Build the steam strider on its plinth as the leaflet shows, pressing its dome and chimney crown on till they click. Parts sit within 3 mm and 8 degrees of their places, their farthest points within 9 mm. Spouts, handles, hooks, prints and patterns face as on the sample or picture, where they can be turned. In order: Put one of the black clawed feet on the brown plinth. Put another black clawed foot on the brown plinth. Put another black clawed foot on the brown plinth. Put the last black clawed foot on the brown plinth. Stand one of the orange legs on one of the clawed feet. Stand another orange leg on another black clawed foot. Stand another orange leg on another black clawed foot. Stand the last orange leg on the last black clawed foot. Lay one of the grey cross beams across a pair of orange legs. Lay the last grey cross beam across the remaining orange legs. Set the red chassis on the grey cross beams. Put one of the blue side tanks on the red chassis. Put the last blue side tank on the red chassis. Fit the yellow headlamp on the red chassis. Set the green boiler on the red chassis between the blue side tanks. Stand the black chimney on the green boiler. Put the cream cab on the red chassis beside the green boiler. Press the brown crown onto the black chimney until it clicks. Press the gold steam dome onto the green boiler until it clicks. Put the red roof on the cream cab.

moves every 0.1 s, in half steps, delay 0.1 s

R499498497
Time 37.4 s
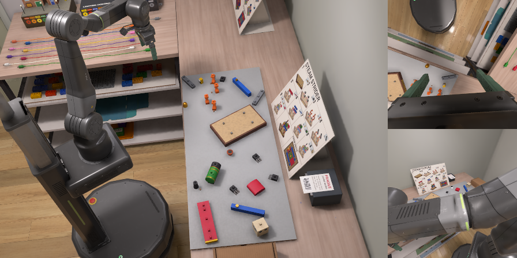C551 R410819624500600500449500586110e359723556

B501500496
B505499484
R501500498 B509498469
B514497455
B517496444
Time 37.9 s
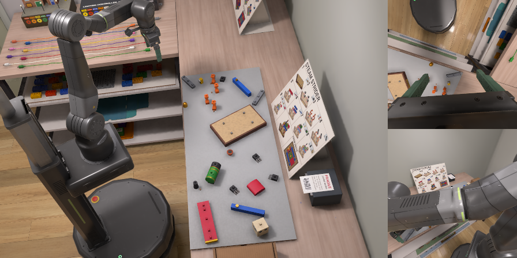C551 R419819619500600500454500589110e362723555

B520495435
B521495430
B522495428
B521495431
B519495437
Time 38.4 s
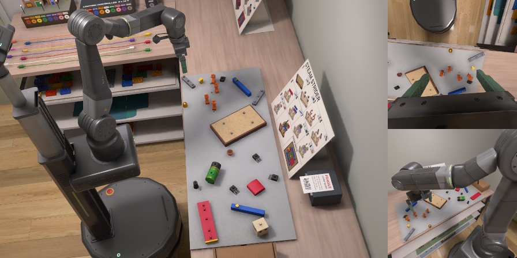C551 R452819597500600500478500598110e380723550

B516496446
B512497457
B508498471
B504499487
hold
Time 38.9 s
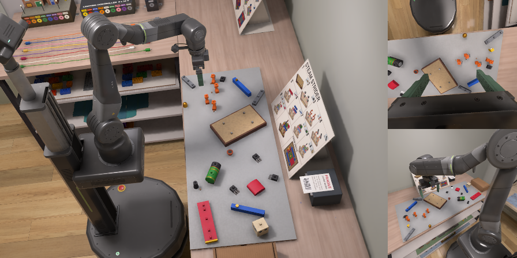C551 R469819579500600500494500600110e392723543

hold
hold
hold
R500500504500496500460
R504500514500492500460
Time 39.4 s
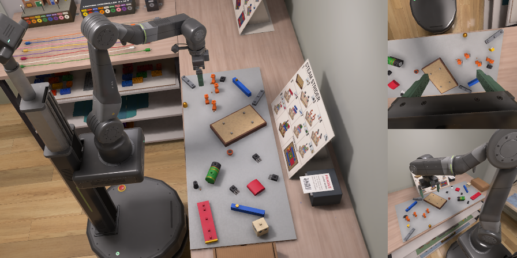C551 R469819579500600500494500600110e392723543

R512500535500480500460
R521504556500466500460
R528524575500456500460
R531546585500450500472
R531568589500446500500
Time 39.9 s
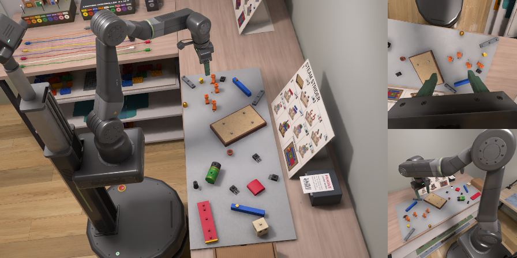C551 R474823593500600500466500594070e399727550

R533584589502446500500
R533590587502446500500
R531590587502446500500
R531590589502448500500
R531590587502448498500
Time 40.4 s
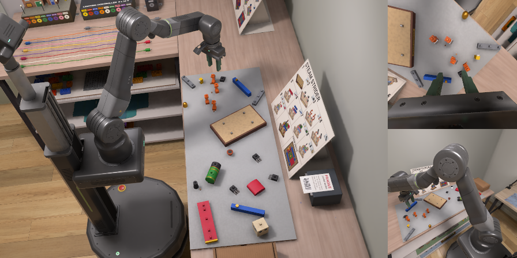C551 R484846618499600500424500565042e415740571

R528586577502452498500
R522576564502460500500
R515554540502474500500
R508530519502488498500
R501508506502496498500
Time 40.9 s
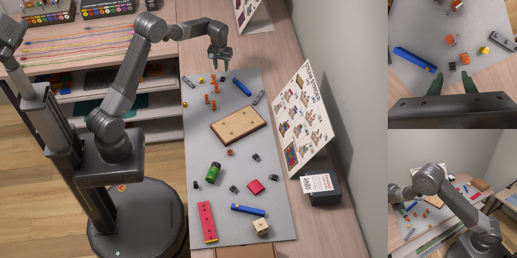C551 R490866635500600500406500535042e426758588

R498500500
R500498498500500500500
R500498498
hold
hold
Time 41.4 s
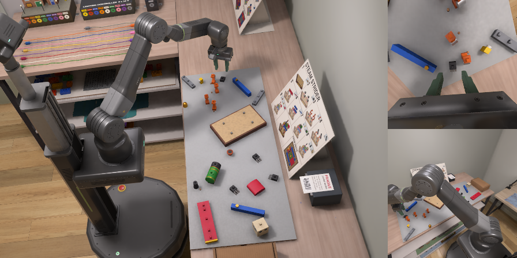C551 R490867636500600500406500534042e426760589

hold
R498496496
R496496497
R496496497
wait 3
R500498498500500500488
R500500498
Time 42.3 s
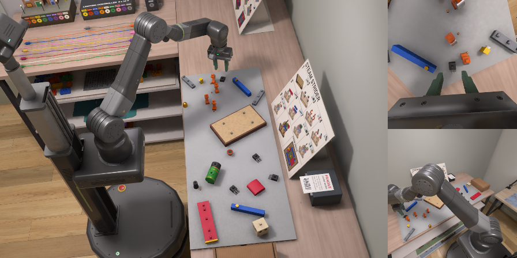C551 R490866635500600500406500534042e426759589

R498510498
R498524498
R498534498
R498538498
R498542498500498500500
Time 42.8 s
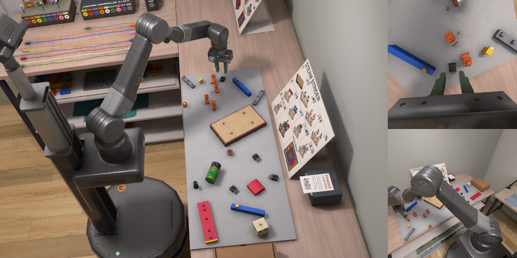C551 R490871635500600500406500534030e427762590

R498540498
R498536498
R500530498
R500520498
R498510498502500500470
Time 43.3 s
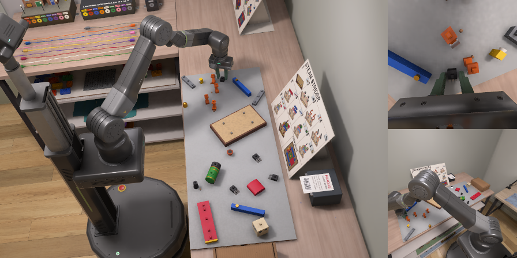C551 R490882635500600500406500533030e430767593

R498504498
R498502498
hold
hold
hold
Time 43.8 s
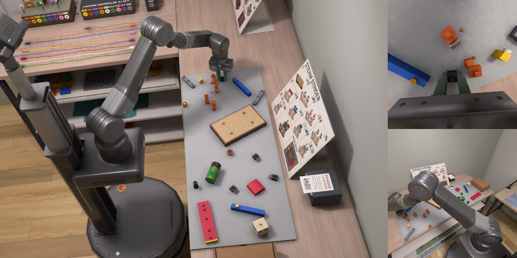C551 R490884636500600500406500533021e430768593

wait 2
R500484496
R501466492500502500500
R505446477500506500500
R513438458500514500500
R526454430500524500500
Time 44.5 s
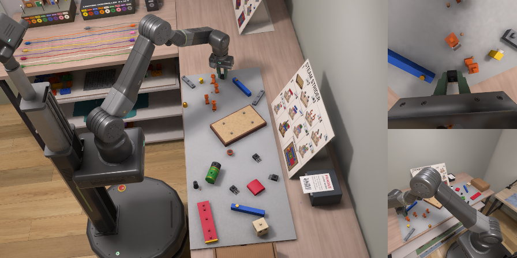C551 R491876632500600500407500536021e429764591

R533480407500530500500
R537496395500534500500
R537498391498536500500
R536498389498536500500
R539498390500536500500
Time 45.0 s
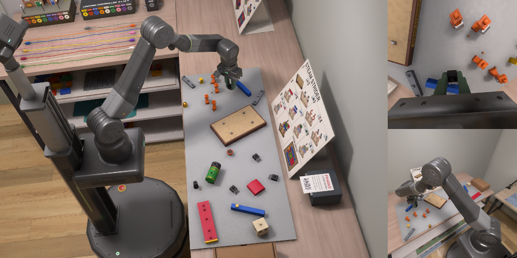C551 R501872606500600500422500562021e434757577

R539498390500536498500
R537498393498534498500
R532500403500530500500
R528504418500526500500
R517508445500518500500
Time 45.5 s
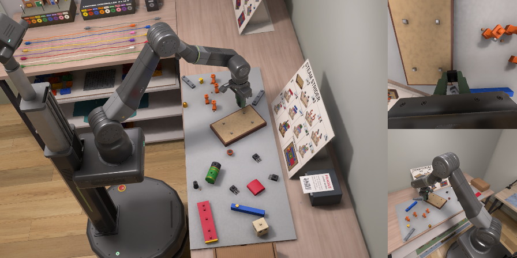C551 R511872578500600501445499583021e441755563

R509508473500508500500
R503504490
R500500496498502498500
hold
R498498500500500500500
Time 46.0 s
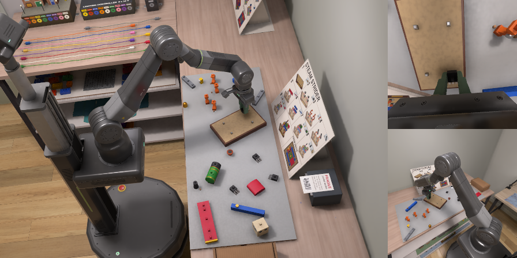C551 R513874573500600500451500587021e443756559

hold
R498500498
R496506499
R496510499
R498510500
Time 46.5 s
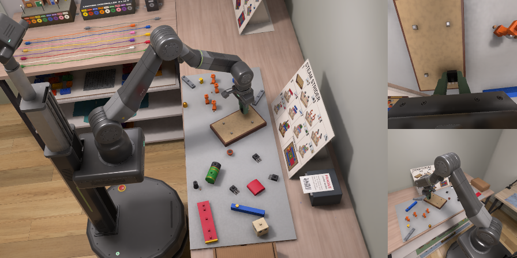C551 R513875573500600500451500587021e443756560

R500508500
R500504500
R500504500
R498512498
R498520498
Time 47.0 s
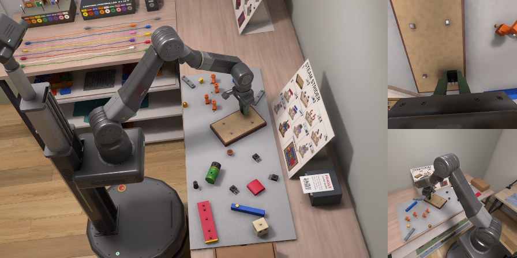C551 R513877573500600500451500587021e444757560

R496518499
hold
hold
R496504499500500500510
R498500498
hold
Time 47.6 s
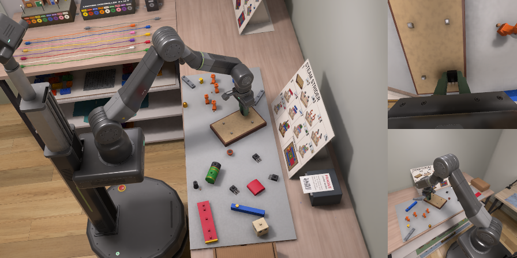C551 R513878573500600500451500587021e445758560

hold
hold
R496494499
R496480499
R498468496
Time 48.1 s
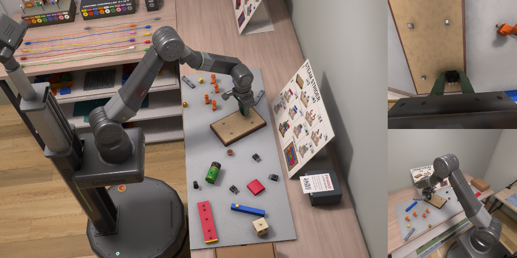C551 R513878573500600500451500587031e445758560

R501456492500504500500
R501454480500514500511
R506468453500532500500
R511488426500552500500
R514498403500568500500
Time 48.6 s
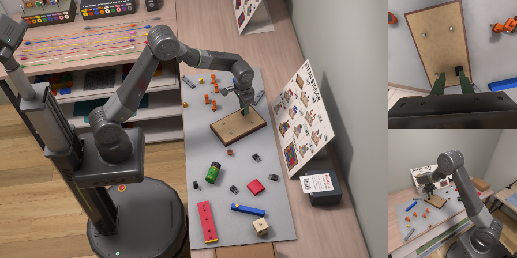C551 R514868566500600500466500594039e442753556

R515498391500576500500
R514500387500580500500
R516504385500582500500
R516514385500582498500
R516524389500580498500
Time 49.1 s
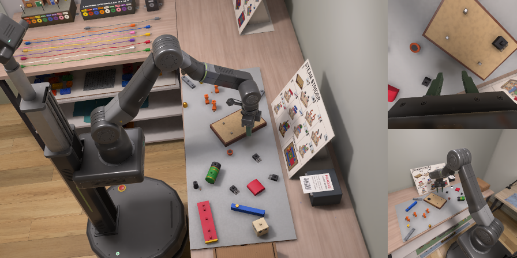C551 R519869536500600501539500592042e446752542

R514532400498572500500
R512534416498560500500
R507522447500540500500
R503510473500520500500
R499504490
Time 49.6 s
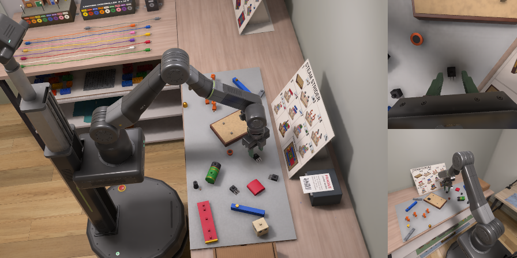C551 R522877515500600501581500559042e452758529

hold
hold
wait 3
R499498504
hold
hold
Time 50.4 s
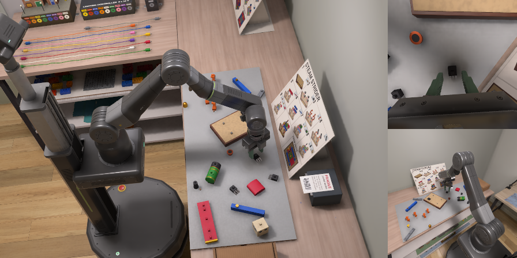C551 R522877514500600500581500558042e453759529

hold
R498510500
R498520498
R498524498
R498522500
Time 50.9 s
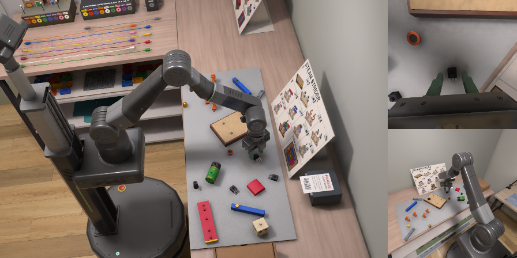C551 R522880514500600500581500558042e454760529

R498516500
R498510500500500498460
R498506500500500498460
R498504500500500500460
hold
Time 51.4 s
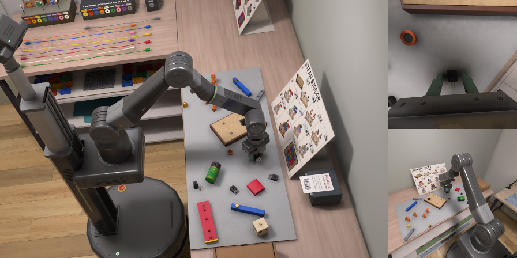C551 R522884514500600500581500558042e455762529

R498498500500500500468
hold
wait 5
R498492500
R498484500
R495464505500496500500
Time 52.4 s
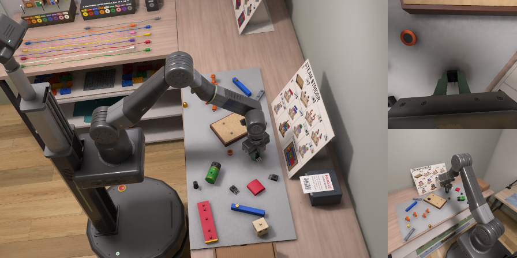C551 R522884514500600500581500558021e455762529

R488450514500488500500
R472446536500468500500
R459456558500448500500
R447472573500432500500
R438488582500424500500
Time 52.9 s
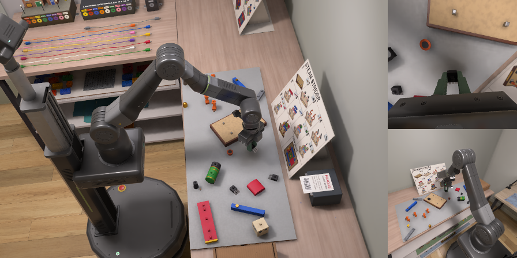C551 R517872522501600500566500575021e447753533

R436498587500420500500
R434500587500420502500
R434498587500418502500
R436498587502420500500
R443500578502428500500
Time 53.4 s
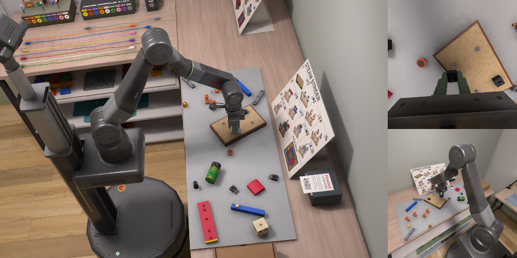C551 R500871545500600500496500600021e436745545

R451504563500440502500
R469510540500460502500
R482516520500480500500
R493512507
R498504500502498500500
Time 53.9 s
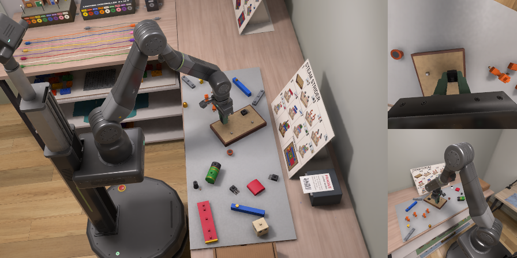C551 R489874560500600500451500587021e431743553

hold
R498498498
R498498500
R498504498
R498510498
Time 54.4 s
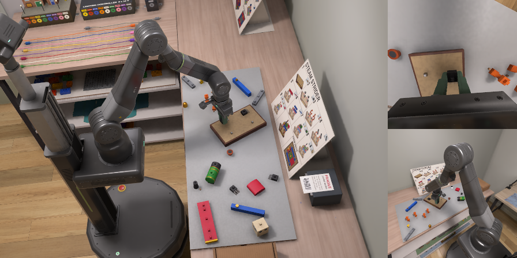C551 R489874560500600501450499587021e432743553

R498510498
R498506498
R500504498
R502506500
R500514500
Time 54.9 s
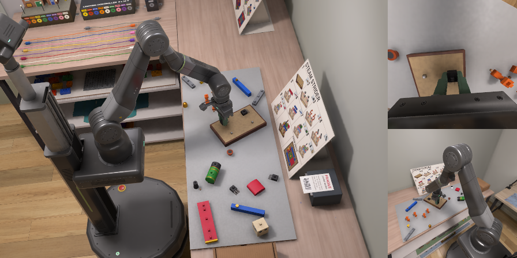C551 R489877560500600501450499587021e433744553

R496520499
R496516499
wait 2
R496504499500500500510
R496500499
hold
